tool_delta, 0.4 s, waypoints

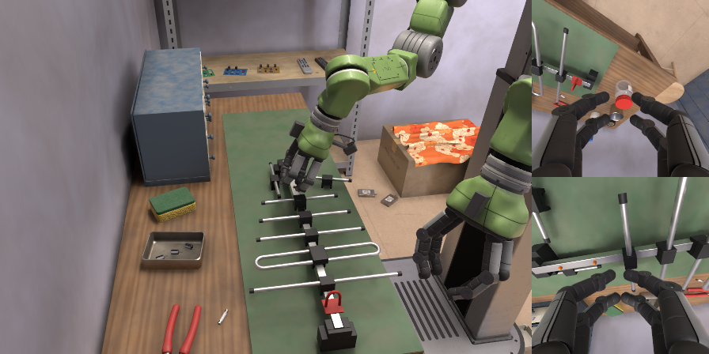R 52 575 782, -40 92 -4, 1 -4 -100, 10, tips 19 -13 144, 18 12 144, -18 8 143, -18 -8 143. L 246 474 416, -34 91 -25, 59 0 -81, 30, tips 19 23 147, 18 -23 146, -18 -22 146, -18 22 146. Base. Camera 683, 0 58 81, 100 1 0

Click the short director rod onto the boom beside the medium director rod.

R485439501510522552507t500497502i500504502m500509503r500491503 L500500500500500500501i500500500m500500500r500500500 B500500500
